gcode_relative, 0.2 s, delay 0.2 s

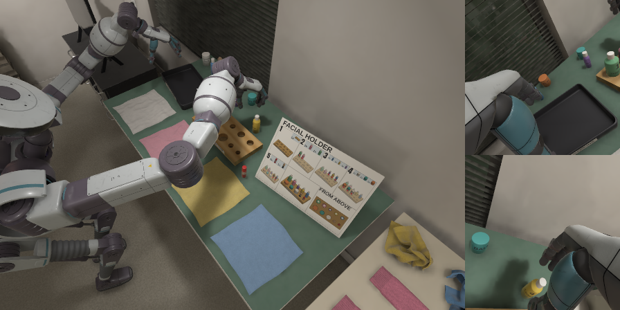R 975 40 175, -1 0 -100, 99 -14 -1, 64, tips 21 16 153, 30 100 155, 6 100 155. L 710 459 241, 0 0 -100, -100 0 0, 119, tips 22 14 152, 30 -130 154, 6 -130 154. Base. Camera 506 -806 1054, 25 55 -80, 91 -42 -1

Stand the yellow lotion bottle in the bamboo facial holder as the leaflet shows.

T1 G91 G1 X3.7 Y-3.8 Z-24.6 A0.0 B0.0 C0.0 S64.0
